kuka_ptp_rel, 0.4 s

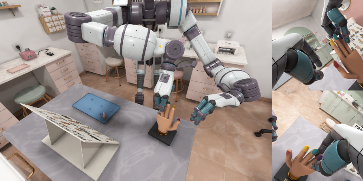R joints 113 15 -103 103 53 -93 114, 700 96 212, 4 -2 -100, 92 -40 5, 2, tips 21 43 153, 24 74 154, 9 56 78. L joints 40 36 -7 95 101 -57 -57, 748 240 194, 36 -57 -74, -40 63 -67, 10, tips 22 -43 153, 30 -73 155, 6 -73 155. Torso joints 501. Base. Camera 1125 47 646, -77 -13 -62, -13 99 -6

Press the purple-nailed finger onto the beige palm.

R: PTP_REL {A1 -0.19, A2 -0.04, A3 -0.09, A4 -0.10, A5 -0.18, A6 0.09, A7 0.04}
R: GRIP(3.1)
R: SET_thumb({thumb_x -1.4, thumb_y -13.3, thumb_z 3.8})
R: SET_index({index_x -2.0, index_y 15.0, index_z 4.8})
L: GRIP(10.0)
